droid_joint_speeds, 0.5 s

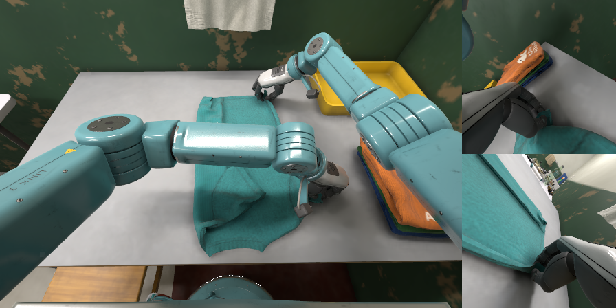R joints 79 7 -40 29 74 -63 -80, 714 -118 13, 25 0 -97, 21 98 5, 0, tips 17 44 119, 21 58 122, 4 61 122. L joints 78 -6 -90 90 55 -57 19, 372 -206 13, 0 0 -100, -18 98 0, 0, tips 16 -43 120, 21 -58 123, 4 -59 123. Torso joints 211. Base. Head 0 56. Camera 180 0 472, 56 0 -83, 0 -100 0

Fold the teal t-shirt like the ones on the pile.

[0.05, -0.06, 0.01, -0.14, 0.01, 0.03, -0.06, 1.00, 0.002, 0.022, -0.009, -0.001, -0.019, -0.006, 0.000, -0.015, -0.001, -0.01, 0.02, 0.00, 0.03, -0.01, 0.00, 0.01, 1.00, 0.001, -0.007, -0.002, 0.000, 0.010, -0.003, 0.000, 0.010, -0.001, 0.000, 0.000, 0.000, 0.000, 0.00, 0.00]
